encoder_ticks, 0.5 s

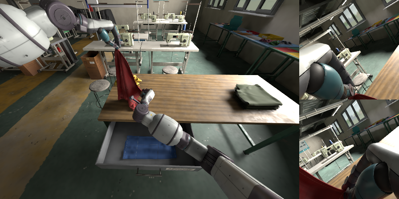R joints 51 16 -57 102 -40 -77 137, 788 48 957, 84 37 -39, 48 -85 23, 0, tips 18 48 153, 30 60 154, 4 59 154. L joints 107 58 -70 104 82 -45 11, 799 187 1285, 35 -26 -90, -71 55 -44, 0, tips 23 -56 152, 27 -69 154, 9 -57 153. Torso joints 500. Base. Head 0 45. Camera 184 0 1471, 71 0 -71, 0 -100 0
2633,2231,1398,3206,1594,1175,3610,0,18,48,153,30,60,154,4,59,154,3266,2713,1248,3231,2979,1538,2174,0,23,-56,152,27,-69,154,9,-57,153,500,0,0,2048,2048,2560

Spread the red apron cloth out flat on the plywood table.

2677,2373,1419,3301,1721,1219,3472,0,26,85,136,28,35,142,7,49,148,3276,2685,1242,3239,2904,1534,2259,0,26,-88,135,29,-47,144,7,-48,147,500,0,0,2048,2048,2560
